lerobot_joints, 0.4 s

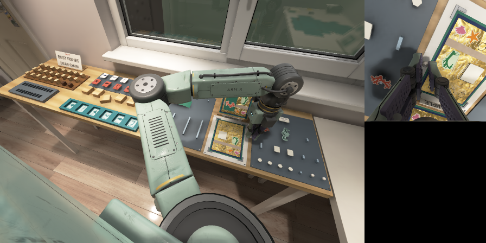R joints -53 93 82 118 -97 -96 83, 651 -46 54, 0 0 -100, -53 85 0, 9. Torso joints 570. Base. Camera 224 36 541, 56 30 -77, 46 -89 0
{"j1.pos": -52.9, "j2.pos": 93.0, "j3.pos": 81.8, "j4.pos": 117.8, "j5.pos": -96.7, "j6.pos": -95.7, "j7.pos": 82.6, "grip.pos": 7, "t1.pos": 570.3, "forward.pos": 0.0, "left.pos": 0.0, "turn_left.pos": 0.0}

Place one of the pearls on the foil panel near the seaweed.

{"j1.pos": -58.8, "j2.pos": 90.4, "j3.pos": 84.4, "j4.pos": 116.6, "j5.pos": -92.7, "j6.pos": -94.9, "j7.pos": 83.6, "grip.pos": 6, "t1.pos": 574.9, "forward.pos": -0.1, "left.pos": 0.1, "turn_left.pos": 0.0}
